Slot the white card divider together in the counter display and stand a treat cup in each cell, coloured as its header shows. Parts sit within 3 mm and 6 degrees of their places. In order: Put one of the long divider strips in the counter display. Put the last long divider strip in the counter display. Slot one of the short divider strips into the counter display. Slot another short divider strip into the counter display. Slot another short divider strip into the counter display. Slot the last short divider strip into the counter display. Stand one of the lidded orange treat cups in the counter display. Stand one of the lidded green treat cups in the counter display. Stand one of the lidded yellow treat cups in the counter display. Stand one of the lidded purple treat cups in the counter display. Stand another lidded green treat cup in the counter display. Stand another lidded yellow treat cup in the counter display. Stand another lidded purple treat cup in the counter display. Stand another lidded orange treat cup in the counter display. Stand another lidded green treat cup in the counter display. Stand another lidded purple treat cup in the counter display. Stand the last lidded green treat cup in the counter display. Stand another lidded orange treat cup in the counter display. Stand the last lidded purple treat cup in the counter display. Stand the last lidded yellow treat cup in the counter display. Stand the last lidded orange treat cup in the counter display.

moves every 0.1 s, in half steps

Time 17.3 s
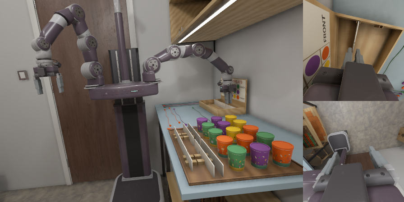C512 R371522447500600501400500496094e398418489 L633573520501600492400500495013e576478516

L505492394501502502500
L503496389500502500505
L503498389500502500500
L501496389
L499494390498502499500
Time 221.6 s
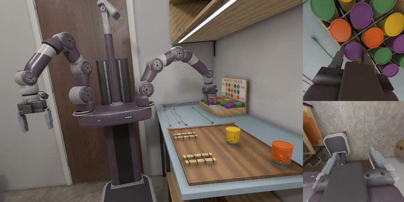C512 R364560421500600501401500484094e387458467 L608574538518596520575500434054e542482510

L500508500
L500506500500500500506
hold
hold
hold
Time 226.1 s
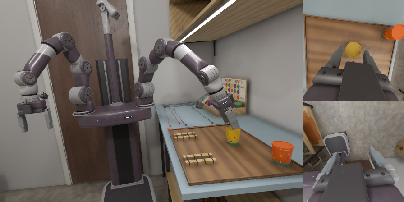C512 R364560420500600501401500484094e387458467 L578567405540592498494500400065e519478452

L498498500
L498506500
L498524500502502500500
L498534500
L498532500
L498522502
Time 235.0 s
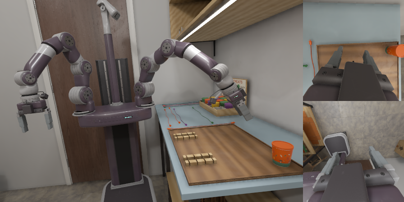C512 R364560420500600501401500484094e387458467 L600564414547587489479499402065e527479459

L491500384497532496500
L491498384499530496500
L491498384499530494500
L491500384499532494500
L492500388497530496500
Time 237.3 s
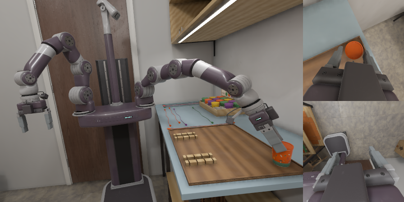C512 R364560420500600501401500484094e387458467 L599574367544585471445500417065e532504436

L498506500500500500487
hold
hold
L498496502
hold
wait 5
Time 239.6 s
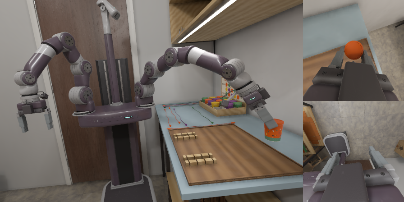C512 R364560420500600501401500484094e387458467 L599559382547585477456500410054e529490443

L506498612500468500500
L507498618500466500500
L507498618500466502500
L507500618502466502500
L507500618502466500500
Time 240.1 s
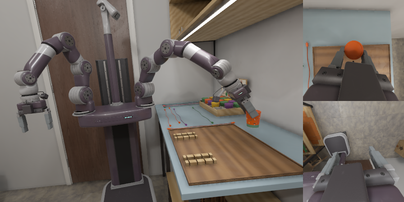C512 R364560420500600501401500484094e387458467 L602559412552585492485500401054e526479457

L506500621502466500500
L506498621500466500500
L506498621500466500500
L506500621502466502500
L505500619502466502500
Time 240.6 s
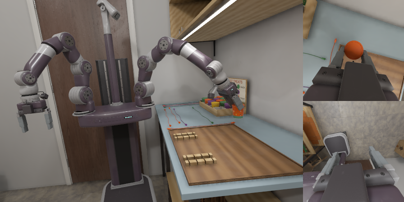C512 R364560420500600501401500484094e387458467 L603559444552585508516500401054e524473469

L505500619502466500500
Re500502500 L505498619502466500500e502486536
L504498621500466500500e504488536
L503500619500466500500e504494536
L503500619502466500500e506500536
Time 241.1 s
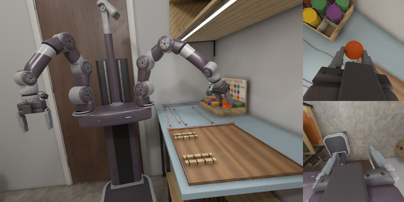C512 R364560420500600501401500484094e387458468 L604559475547585523545499411054e524470479

L505498619502466500500e508500535
L505500617502466500500e512502535
L505502607502472500500e515506532
L509506594502478500500e519508529
L513508567500488500500
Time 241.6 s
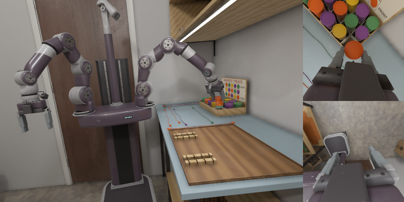C512 R364560421500600501401500484094e388458468 L606560502540585534565500424054e527471488

L513508540
L507504519
hold
L500498500502500500500
hold
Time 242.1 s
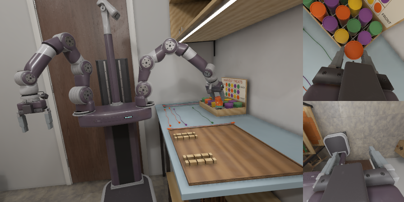C512 R364560421500600501401500484094e388458468 L608561506539585534566500424054e529472490

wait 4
L498498498
hold
hold
hold
L501522504500498500500
L503546508
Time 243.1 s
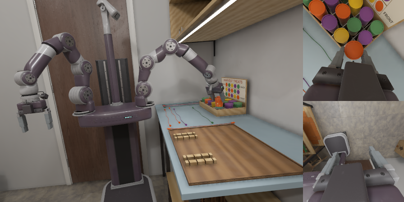C512 R364560421500600501401501484094e388458468 L608565506539585535566500425054e530473490

L503550506
L503540504
L500528502
L500516500
L500508500
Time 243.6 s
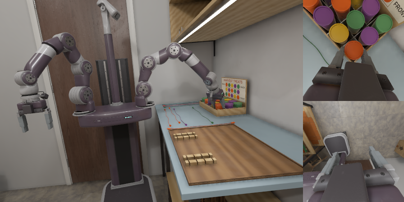C512 R364560421500600501401500484094e388458468 L609574507539585535566500425054e535479490

L498506500500500500506
hold
L498500500
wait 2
L491470493
L482440489
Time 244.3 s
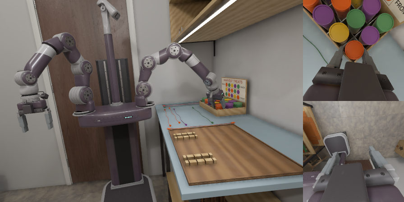C512 R365560421500600501401500484094e388458468 L609573507539585535566500425060e534478490

L478426500500504500500
L479430518498506502500
L484446553497510507500
L491464583495516509534
L493472594495518509500
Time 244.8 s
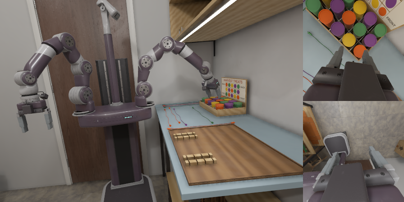C512 R364560420500600501401500484094e387458468 L604558516539587530560501420075e525468496

L494474596497516507500
L494474596497516507500
L494472596497518509500
L491474595497518509500
L493474592497518509500
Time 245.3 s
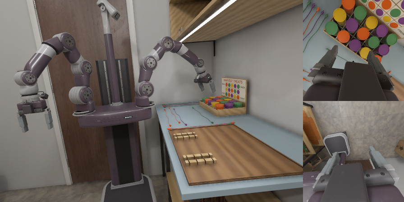C512 R364560421500600501401501484094e387458468 L603552539537591520548500412094e525466508

L494476584497516507500
L493480568497512505500
L496488539501508504500
L498496512
L500498498502500500500
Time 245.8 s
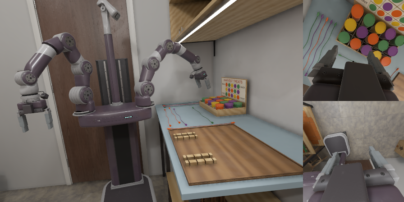C512 R364560421500600501401500484094e387458468 L602547556534593514537500407094e527469516

hold
hold
hold
hold
hold
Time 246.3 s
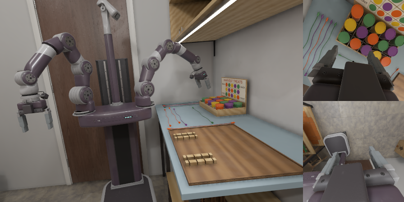C512 R364560421500600501401500484094e388458468 L602547556534593514538500407094e526469516

hold
hold
hold
hold
hold
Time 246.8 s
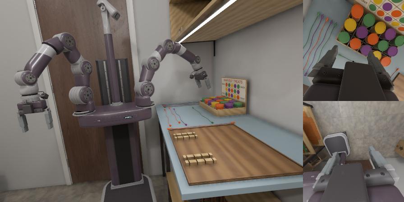C512 R364560421500600501401500484094e388458468 L602547556534593514538500407094e526468516

done
